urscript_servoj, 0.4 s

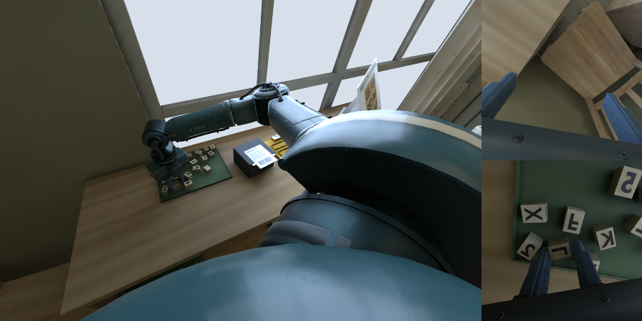R joints 76 42 -93 91 -101 78 50, 491 -207 810, 1 0 -100, 1 -100 0, 29. L joints 105 29 -93 73 101 -98 44, 549 172 1050, 0 0 -100, 0 100 0, 110. Torso joints 367. Base. Head -50 45. Camera 82 -62 1297, 46 -54 -71, -76 -65 0
servoj([1.3339, 0.7281, -1.6261, 1.5854, -1.7609, 1.3547, 0.8748]) # right
rq_move(188) # right
servoj([1.8332, 0.5097, -1.6294, 1.2655, 1.7695, -1.7054, 0.7633]) # left
rq_move(0) # left
set_torso([0.367])
set_base([0.000, 0.000, 0.0000])
set_head([-0.8665, 0.7850])

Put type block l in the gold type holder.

servoj([1.3333, 0.7281, -1.6244, 1.5825, -1.7556, 1.3542, 0.8644]) # right
rq_move(255) # right
set_base([0.000, 0.000, -0.0001])
